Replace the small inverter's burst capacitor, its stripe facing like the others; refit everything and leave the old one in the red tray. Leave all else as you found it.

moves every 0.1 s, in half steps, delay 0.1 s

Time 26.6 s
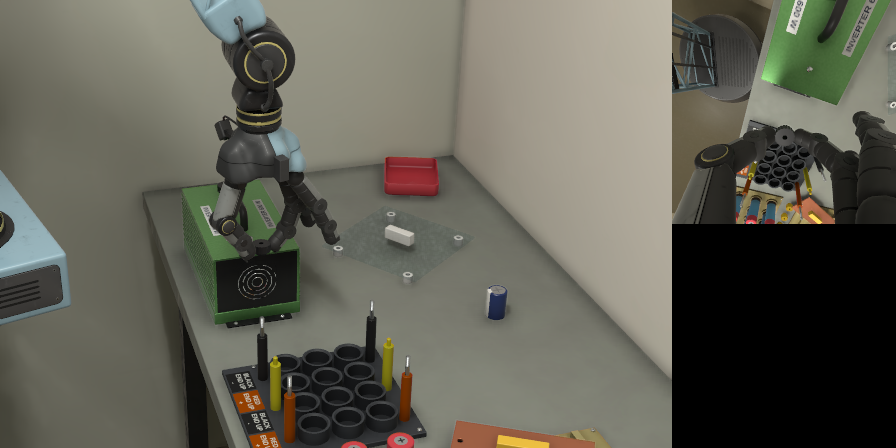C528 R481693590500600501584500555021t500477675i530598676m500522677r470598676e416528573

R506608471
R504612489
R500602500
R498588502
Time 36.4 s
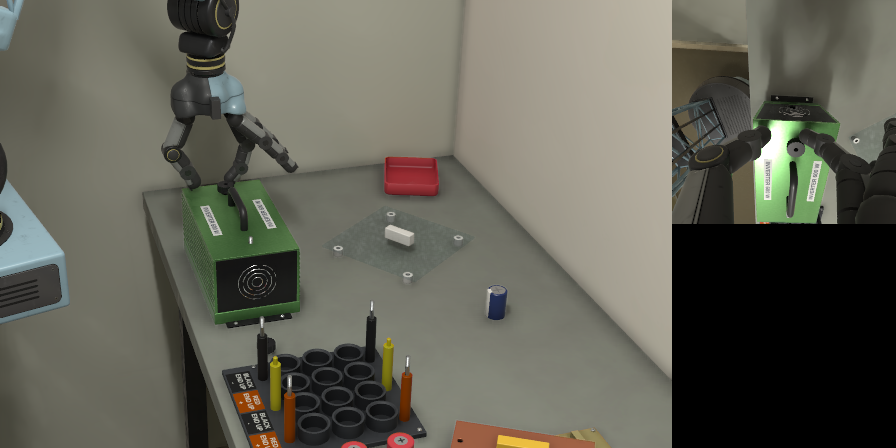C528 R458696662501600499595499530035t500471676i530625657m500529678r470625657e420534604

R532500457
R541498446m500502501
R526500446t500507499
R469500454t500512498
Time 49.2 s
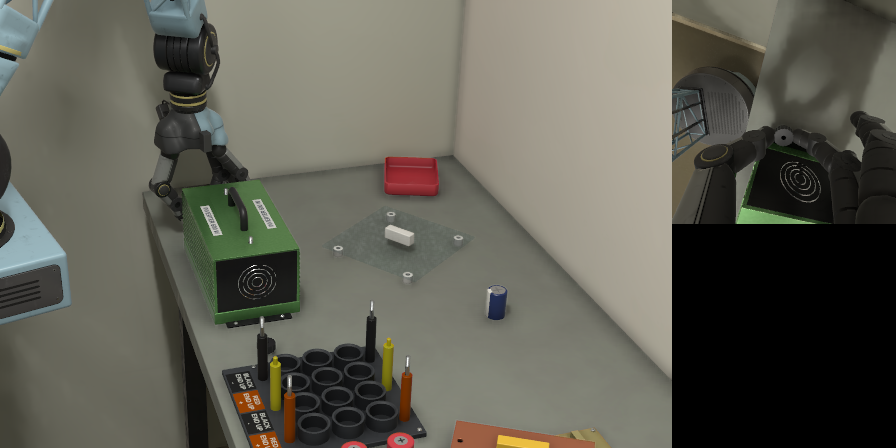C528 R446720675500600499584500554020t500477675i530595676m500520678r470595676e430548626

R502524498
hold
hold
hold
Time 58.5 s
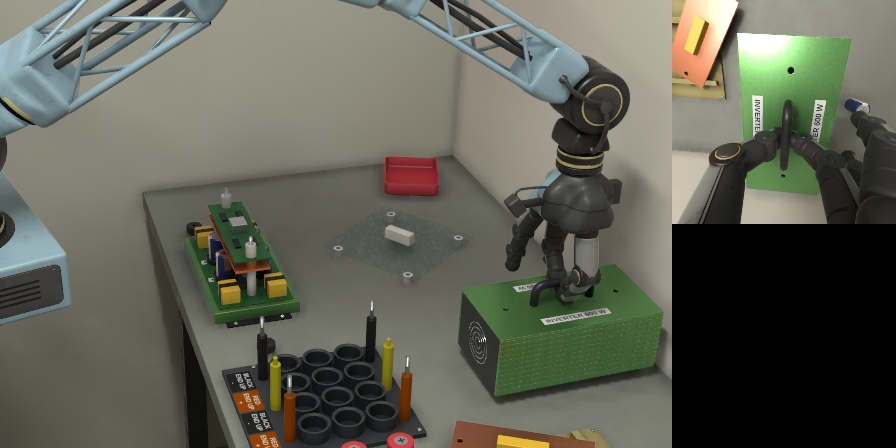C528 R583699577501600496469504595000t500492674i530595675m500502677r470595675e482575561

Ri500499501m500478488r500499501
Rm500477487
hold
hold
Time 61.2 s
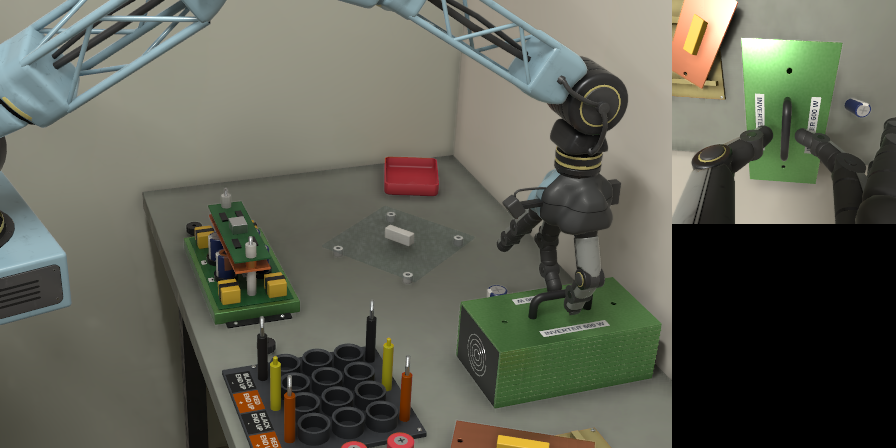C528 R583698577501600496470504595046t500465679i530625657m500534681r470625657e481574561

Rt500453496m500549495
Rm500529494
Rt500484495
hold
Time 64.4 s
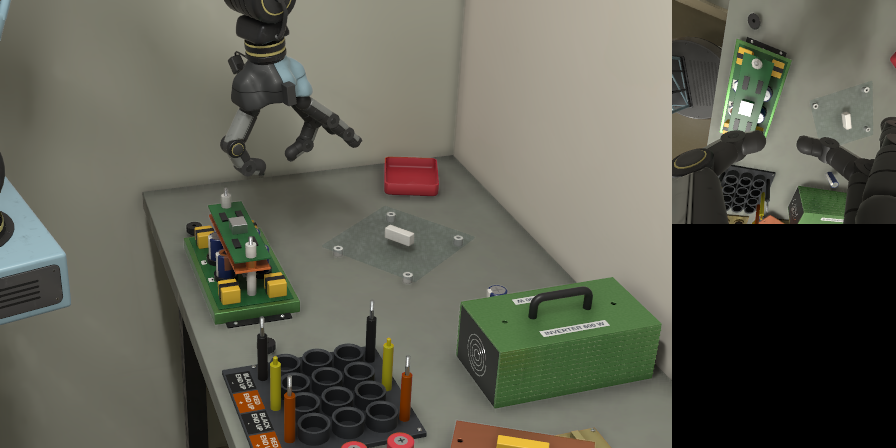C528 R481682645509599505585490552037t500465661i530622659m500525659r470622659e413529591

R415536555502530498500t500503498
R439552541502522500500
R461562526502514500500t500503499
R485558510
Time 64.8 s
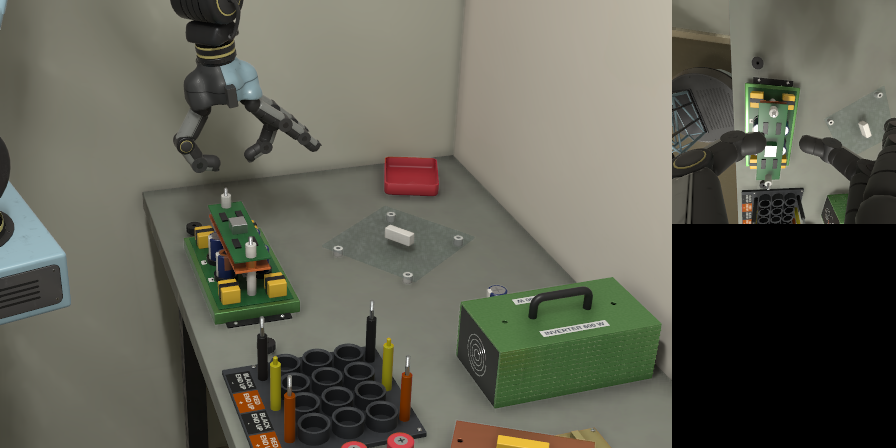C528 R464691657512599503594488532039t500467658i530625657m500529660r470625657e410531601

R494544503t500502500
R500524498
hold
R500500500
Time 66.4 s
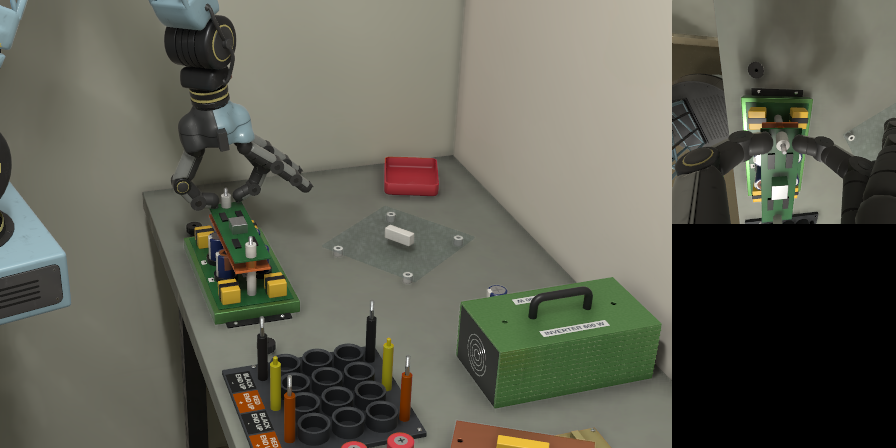C528 R463706658512599504595488530021t500475658i530625657m500519660r470625657e417536612

Rt500504499m500495500
Rt500504499m500495500
Rt500501500m500498500
Rt500501499i500498502m500496498r500498502
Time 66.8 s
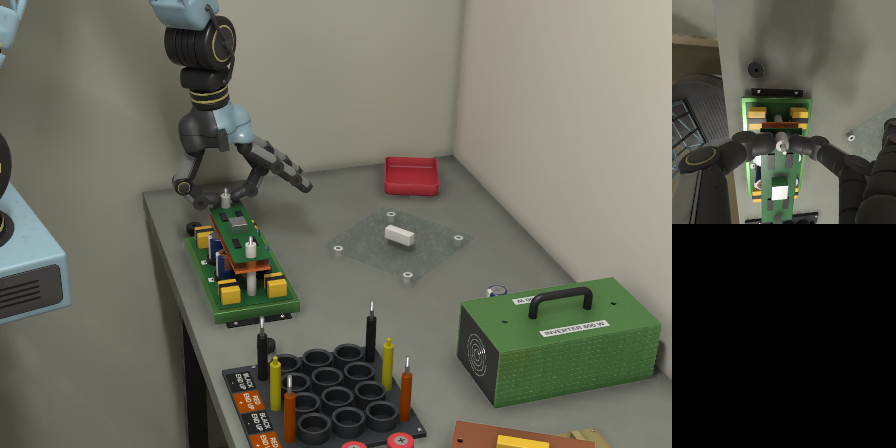C528 R463706658512599504595488530013t500479658i530625657m500515661r470625657e417536612

Rt500504497i500493506m500492495r500493506
Rt500506496i500493506m500489493r500493506
Ri500492506m500490494r500492506
R500496498t500507497i500492506m500489495r500492506
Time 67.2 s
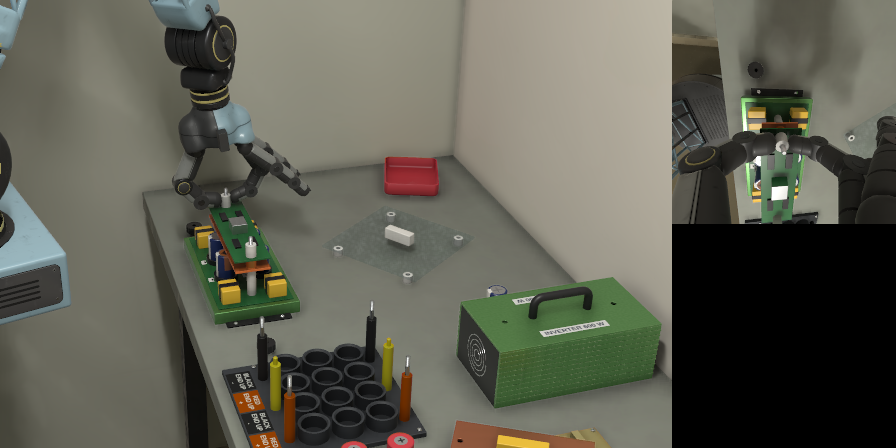C528 R463706658512599504595488530011t500479657i530619662m500514659r470619662e417536612

R500492498i500492506r500492506
R500480498i500492505r500492505
R500466500i500492505r500492505
R500438500i500492505r500492505
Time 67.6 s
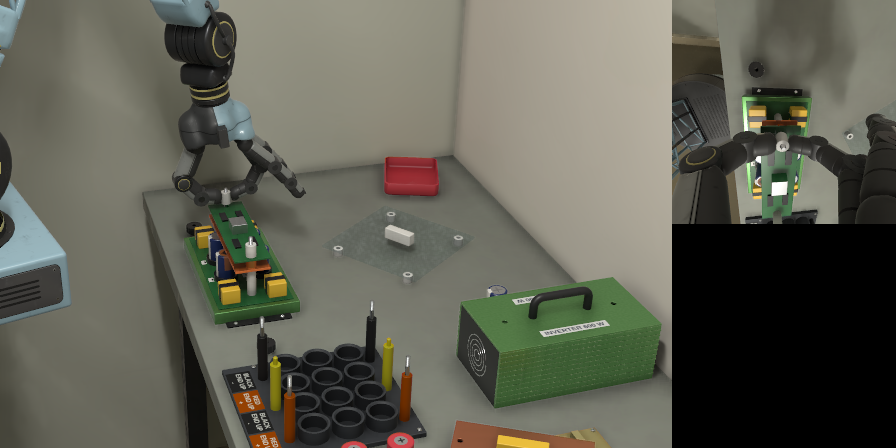C528 R463703657512599504595488530011t500480657i530608670m500514659r470608670e416534609

R500420502i500492505r500492505
R505416507500498500500i500492504r500492504
R515432518500496500500
R536470541498492500500
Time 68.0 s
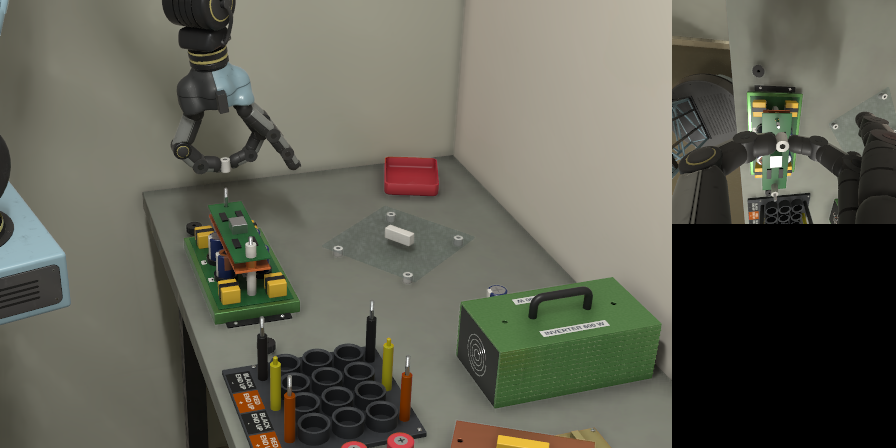C528 R463689658512599504594487531011t500480657i530599674m500514659r470599674e409530600

R553506561498488500500i500496502r500496502
R565540573500486500500
R566556575500484500500
R563564572500484500500
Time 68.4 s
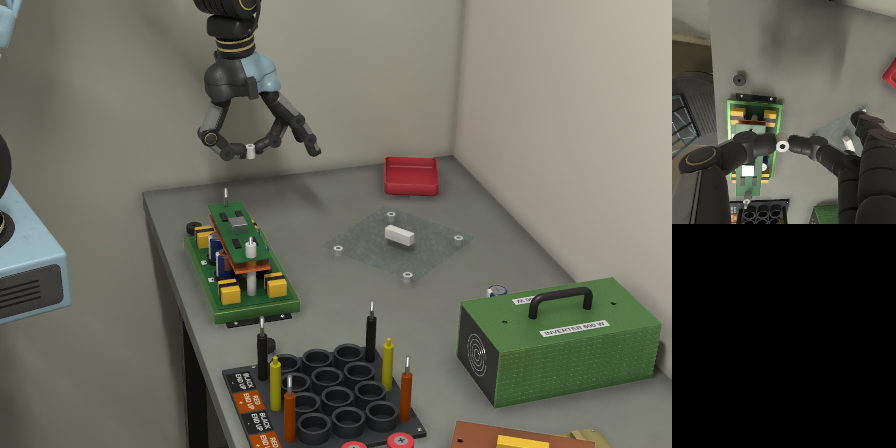C528 R475692672511599504591488540011t500480657i530595676m500514659r470595676e419536610

R563568572502486500500
R563572570502486500500e580564561
R561576568502486498500e577568557
R556582563502488498500e569572559
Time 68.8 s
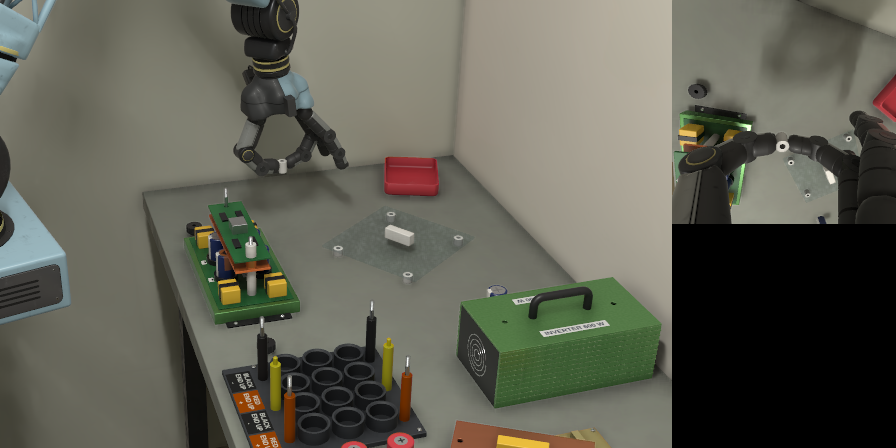C528 R486704684510599505587489548011t500480657i530594677m500514659r470594677e431545620

R547586556502490498500
R534584539502492500500
R522578523502494500500
R509562509
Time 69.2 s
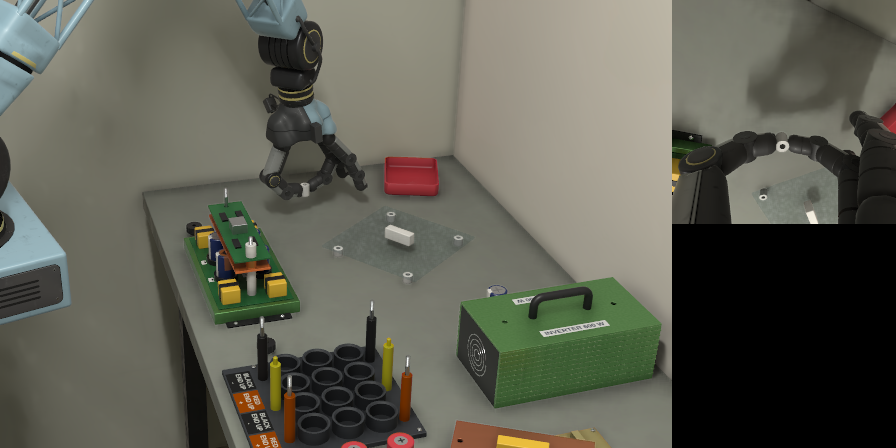C528 R495721694509599505584489553011t500480657i530594677m500514659r470594677e444560631

R503544504
R500524502
R500510500502500498500
hold
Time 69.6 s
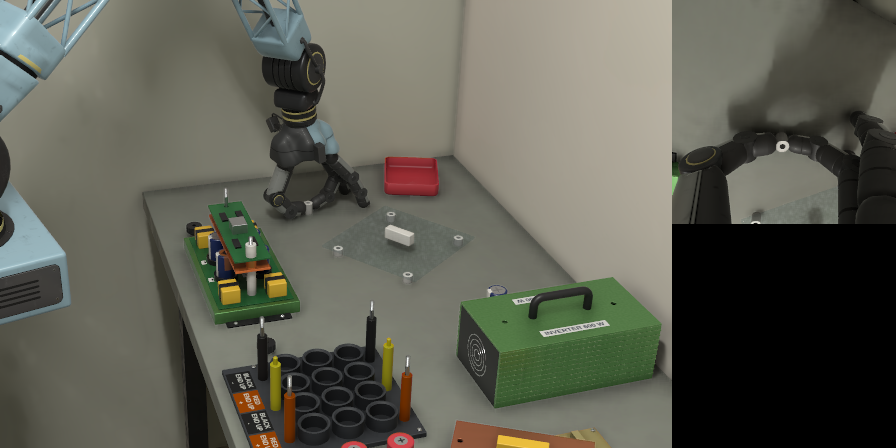C528 R496729695510599506583488554011t500480657i530595677m500514659r470595677e448566635

hold
hold
R500500498t500503499m500494497
R500498498t500501500m500499500
Rt500499500m500501500
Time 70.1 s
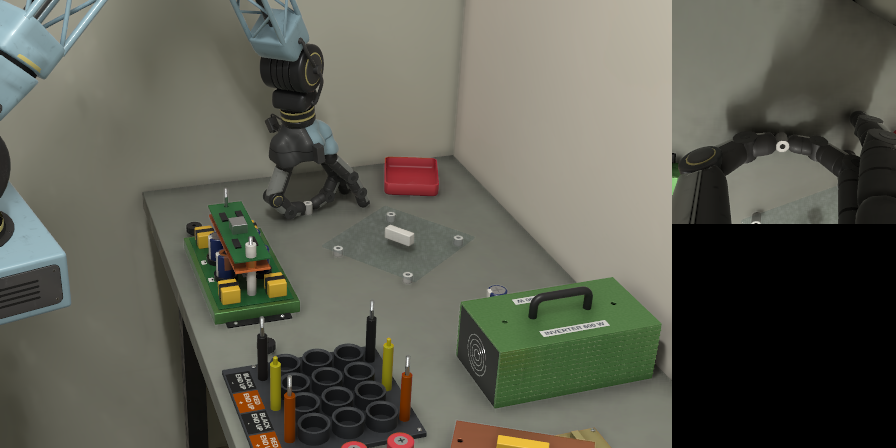C528 R496729695511599507583487554012t500479657i530595677m500514660r470595677e447566636

hold
Rt500499499m500500499
Rt500498499m500501499
R500498500t500495500i500502499m500505500r500502499
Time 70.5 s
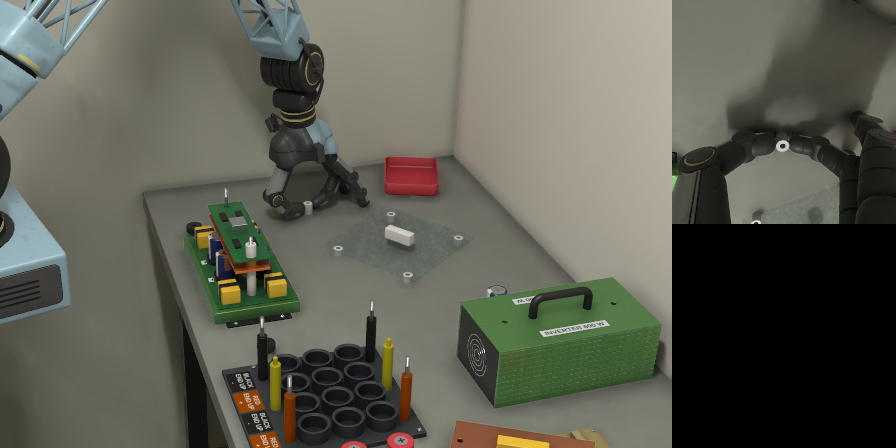C528 R496729695511599507583487554015t500478657i530595677m500516660r470595677e447566635

R500494500t500490501i500516491m500512500r500516491
R500480500t500489501i500519489m500513500r500517491
R500464500t500493501i500519488m500509500r500516490
R500434498t500498500i500515489r500516489
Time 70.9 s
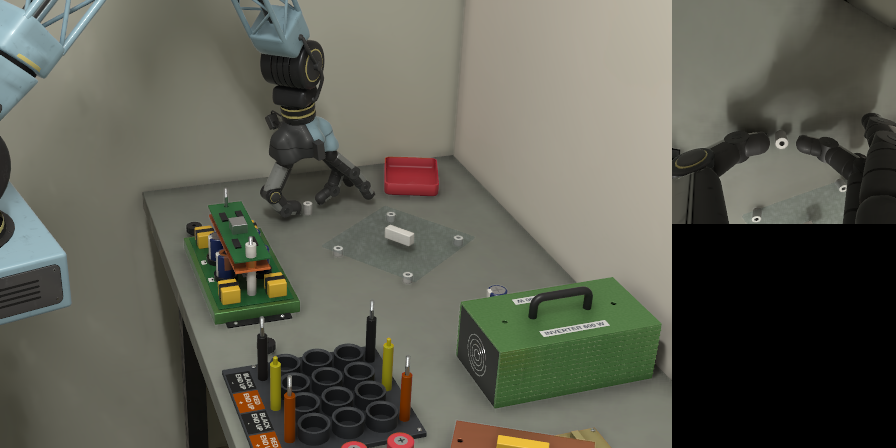C528 R496725695511599507583487554036t500468658i530612667m500528660r470611668e446563634

R497412490i500512491r500513490
R491402465500504500500
R482412436500506502500i500504497r500504497
R479428412500508502500i500501499r500503497
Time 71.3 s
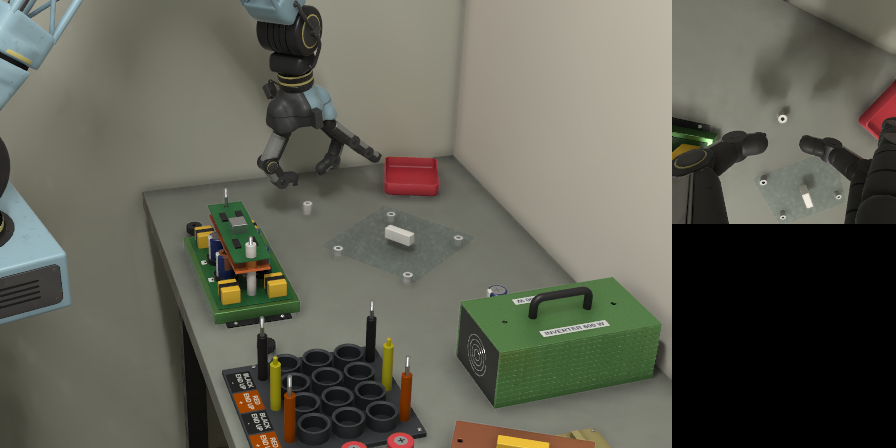C528 R494708689511599507584487552037t500468658i530624658m500529660r470622659e439551623

R475444399498510502500
R472456391498510500500
R472462389498512500500i500502498
R471466387498512500500
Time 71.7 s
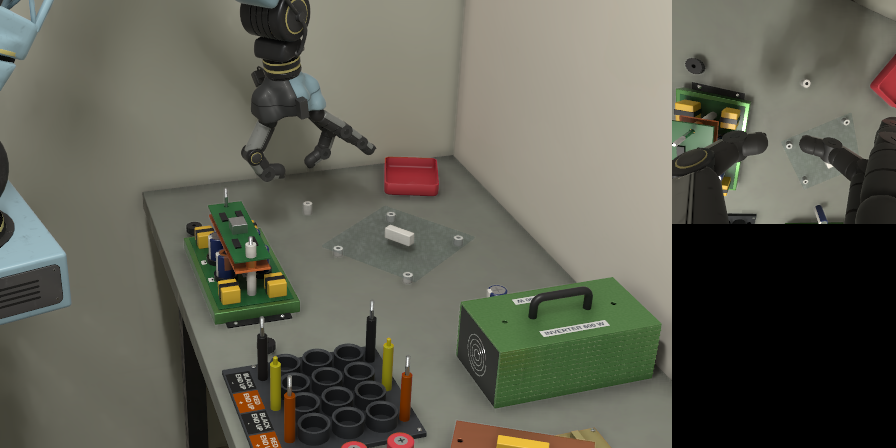C528 R488698668512599506588487546037t500469658i530623659m500529660r470625657e429540609

R471466387498512502500
R469468387498510502500
R471468387498510502500
R471470387498510500500
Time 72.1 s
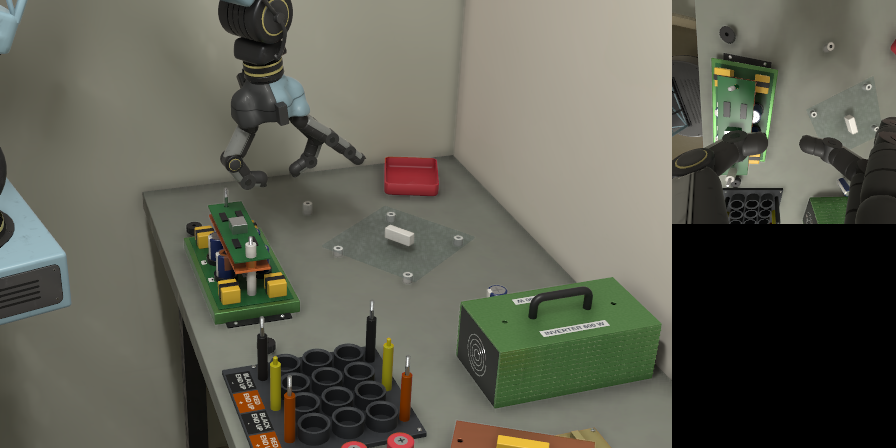C528 R482691645512599505591487539037t500469658i530623659m500529660r470625657e419531594

R471476387498512500500
R470488389498512500500
R472504395498510502500
R480530422498508502500
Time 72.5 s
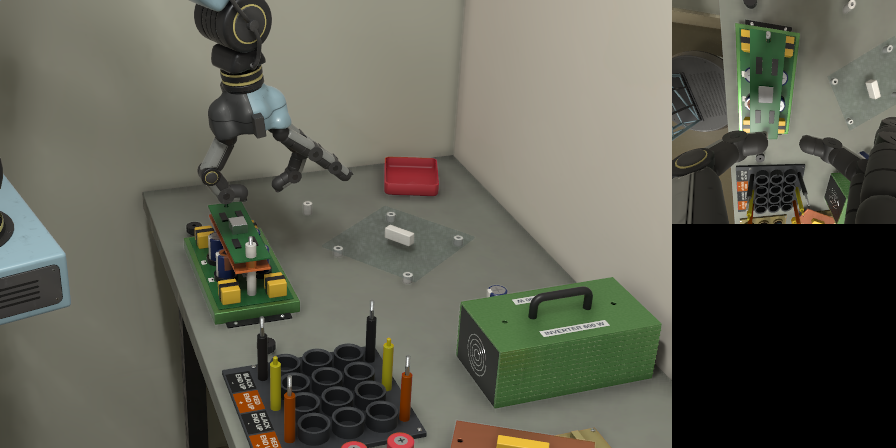C528 R477688623512599504594487532037t500469658i530623659m500529660r470625657e409527583

R489550451
R497556480498502500500
R499544494
R498522500
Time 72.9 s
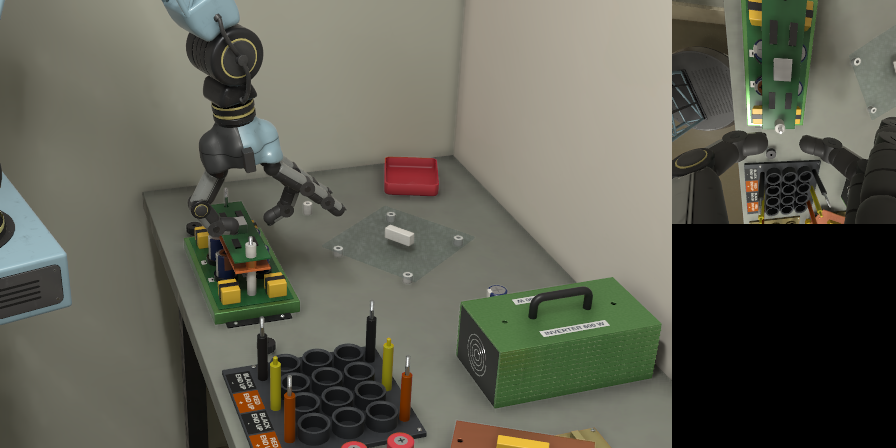C528 R475697617512599504595488530037t500469658i530623659m500529660r470625657e413528584

R498508500
hold
hold
hold
R500510500t500504500i500502498m500497500
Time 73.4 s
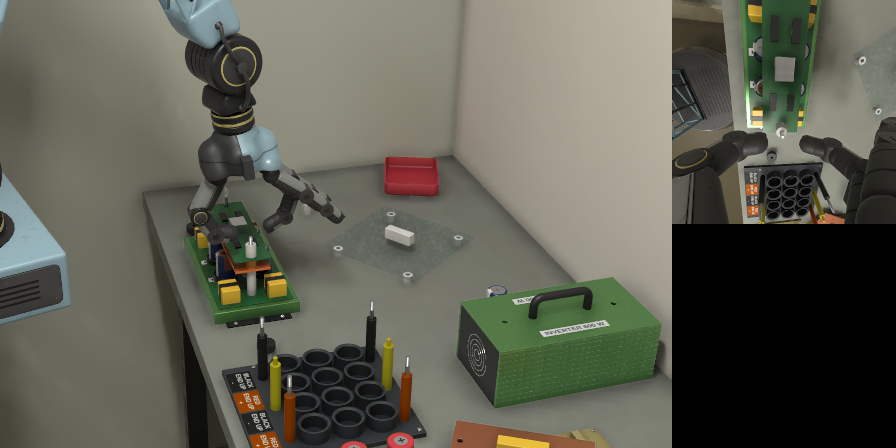C528 R475699617512599504594488530037t500469658i530623659m500529660r470625657e416529586

R502522500t500505500m500495500
R502532500
R500532500t500504500m500495500
R498524500m500495500
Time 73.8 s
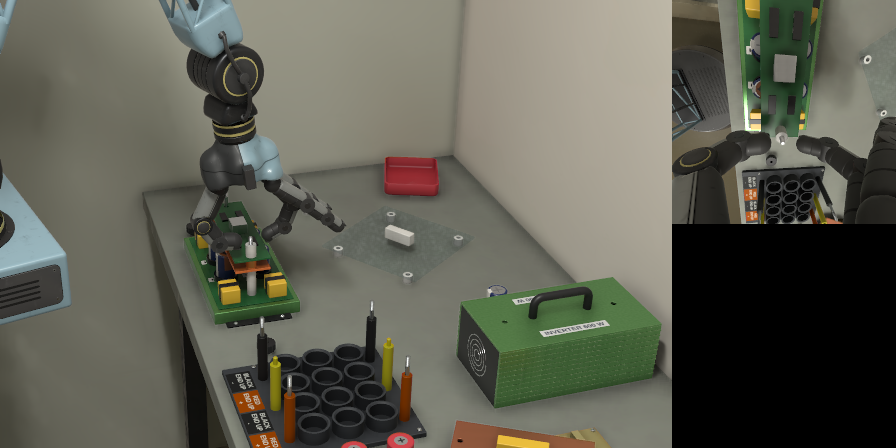C528 R475704617512599503595488530028t500473658i530622660m500524660r470625657e422531589

R500516500t500503500m500495500
Rt500503500m500495500
Rt500503500m500495500
Rt500504500m500495500
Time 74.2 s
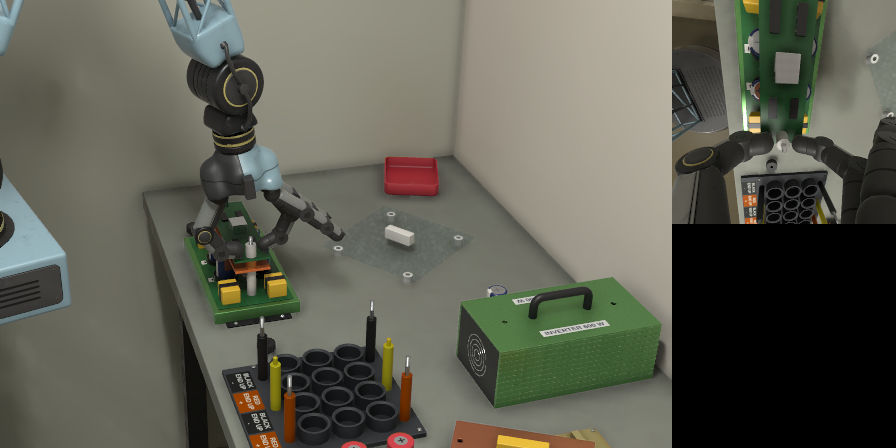C528 R475706617512599504595488530019t500476658i530622660m500518660r470625657e424532591

Rt500504500m500495500
Rt500504500m500495501
Rt500501500m500501500
Rt500502498i500502498m500496497r500498502
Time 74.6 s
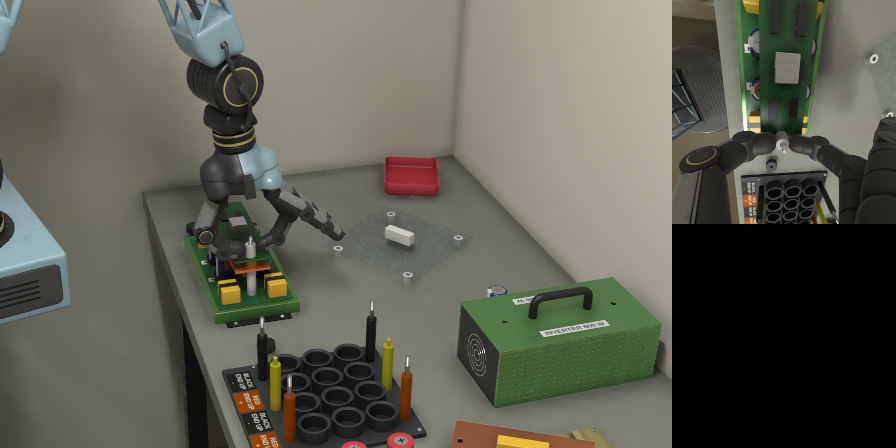C528 R475706617512599504595488530013t500479659i530622660m500515661r470625657e423532591

Rt500504497i500498501m500492495r500493506
Rt500506496i500494505m500488494
Ri500493506r500492506
Rt500507497i500494504m500489495r500492506
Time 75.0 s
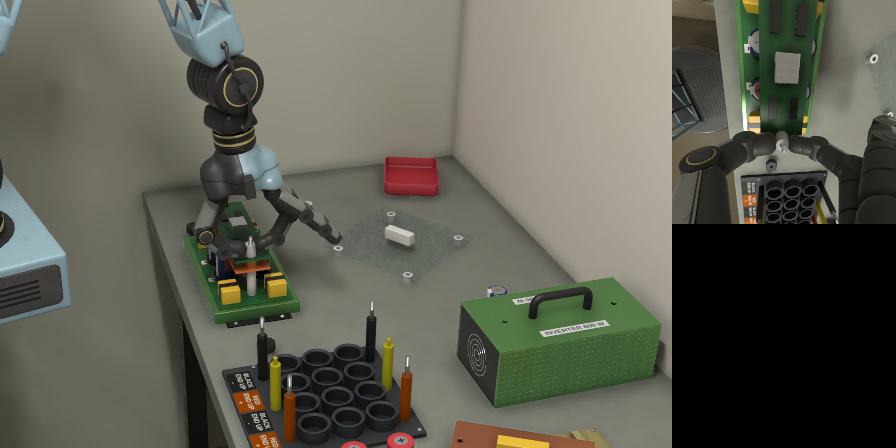C528 R475706617512599504595488530011t500480657i530615666m500514659r470618663e424532591

R498494500i500495504r500492506
R498480500i500495503r500492505
R500462498i500494504r500492505
R500438498r500492505
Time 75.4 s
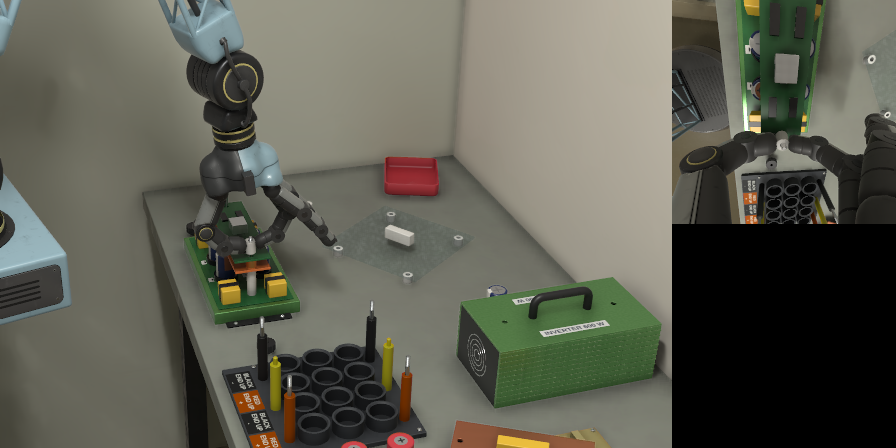C528 R475703617512599503594488530011t500480657i530608670m500514660r470608669e420531588

R500420500i500495503r500492505
R508420497500502500500r500492505
R519438489500504500500
R541480478500510502500
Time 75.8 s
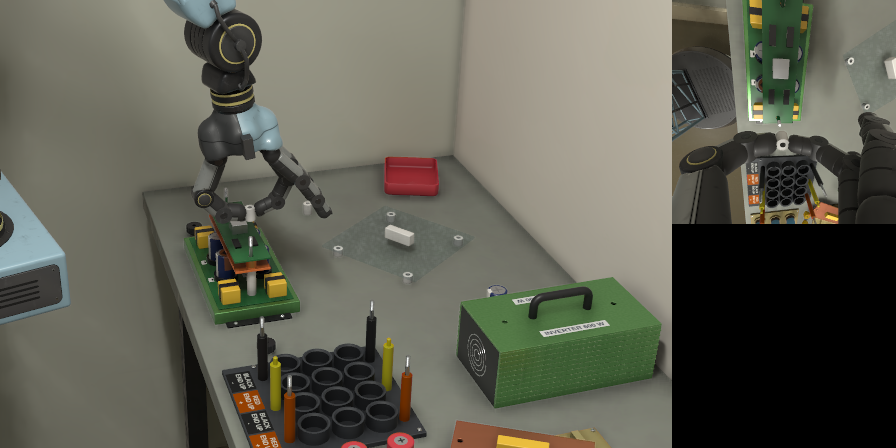C528 R477688616512599504595487529010t500480658i530603673m500514659r470599675e407526581

R560522467500514502500i500498501r500499500
R571558461500516500500
R575576459500518500500
R571584459500518498500i500498501r500498501
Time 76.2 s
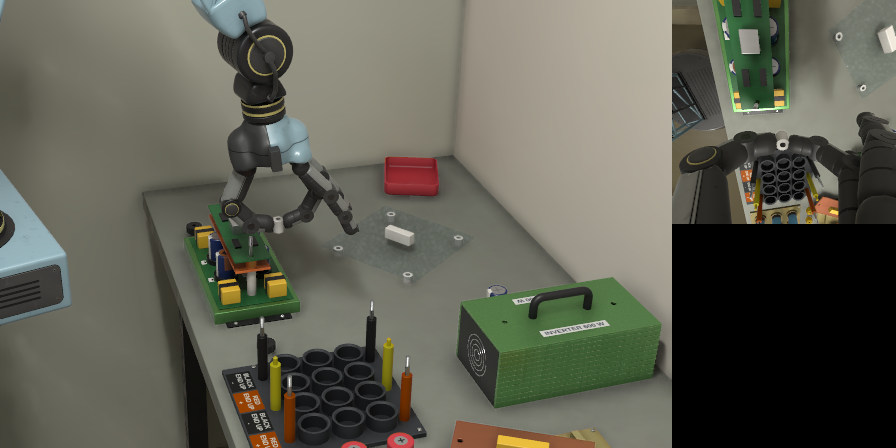C528 R489696609512599503597488519010t500480658i530602674m500514659r470598675e421530584

R571588459500518498500
R565592464500516498500
R560592465500514498500
R545590473500510498500
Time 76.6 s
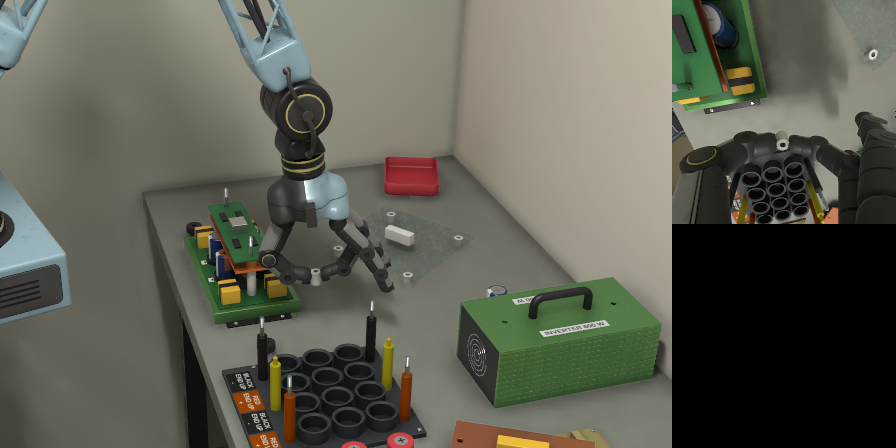C528 R502715601511599501599488508010t500480658i530600674m500514659r470596676e444541587

R530582483500506498500
R513564492
R506544499500502498500
R500522500
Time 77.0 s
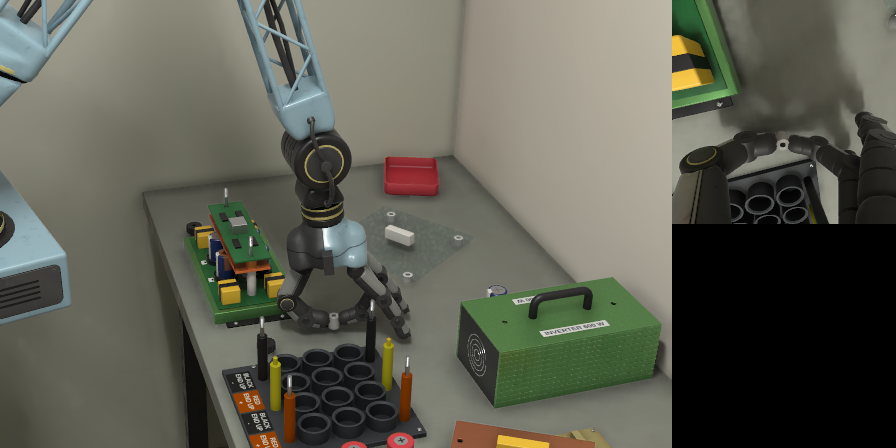C528 R507727598512599501599488505010t500480658i530600674m500514659r470596676e455550589

hold
R498502500
hold
hold
Rt500503499i500499500m500494498
